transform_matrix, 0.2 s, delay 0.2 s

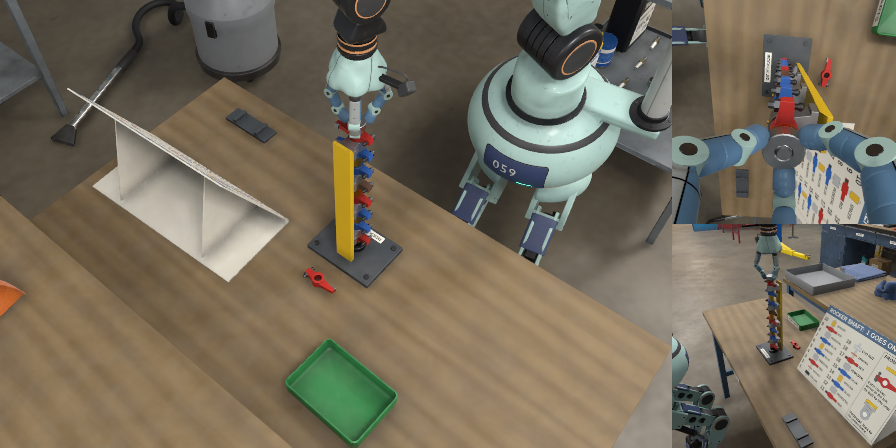R 386 -197 370, 0 0 -100, 84 -55 0, 26, tips 0 -21 146, 18 10 146, -18 11 146. Base. Camera 1076 217 1171, -49 -33 -80, -53 85 -2
matrix: 0.548 0.836 0.003 0.386 0.836 -0.548 0.001 -0.197 0.002 0.002 -1.000 0.370; gripper: 0.026; thumb: 0.000 -0.021 0.146; index: 0.018 0.010 0.146; middle: -0.018 0.011 0.146
base: 0.000 0.000 0.000

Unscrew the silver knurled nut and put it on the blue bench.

matrix: -0.303 0.953 0.001 0.386 0.953 0.303 0.003 -0.197 0.002 0.002 -1.000 0.371; gripper: 0.011; thumb: 0.000 -0.010 0.141; index: 0.005 0.002 0.140; middle: -0.006 0.004 0.140
